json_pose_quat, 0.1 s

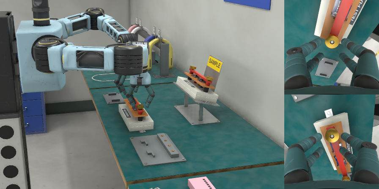R 418 -84 904, 1 1 -100, -96 26 0, 38, tips 18 -27 131, 19 27 131, -19 26 131, -19 -26 131. L 405 106 904, 0 0 -100, -94 -34 0, 38, tips 19 27 131, 19 -27 131, -19 -26 131, -19 26 131. Base. Camera 81 -1548 1436, 22 92 -31, 97 -23 0
{"right": {"position": [0.418, -0.084, 0.904], "rotation": [0.004, -0.607, 0.795, 0.000], "gripper": 0.038, "thumb": [0.018, -0.027, 0.131], "index": [0.019, 0.027, 0.131], "middle": [-0.019, 0.026, 0.131], "ring": [-0.019, -0.026, 0.131]}, "left": {"position": [0.405, 0.106, 0.904], "rotation": [0.001, -0.819, 0.574, 0.000], "gripper": 0.038, "thumb": [0.019, 0.027, 0.131], "index": [0.019, -0.027, 0.131], "middle": [-0.019, -0.026, 0.131], "ring": [-0.019, 0.026, 0.131]}, "base": [0.000, 0.000, 0.000]}

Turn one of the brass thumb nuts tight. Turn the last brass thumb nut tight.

{"right": {"position": [0.406, -0.084, 0.904], "rotation": [0.003, -0.828, 0.561, -0.001], "index": [0.019, 0.028, 0.132], "ring": [-0.019, -0.027, 0.131]}, "left": {"position": [0.396, 0.099, 0.904], "rotation": [0.001, -0.959, 0.285, 0.000], "index": [0.019, -0.028, 0.131], "ring": [-0.019, 0.027, 0.131]}}
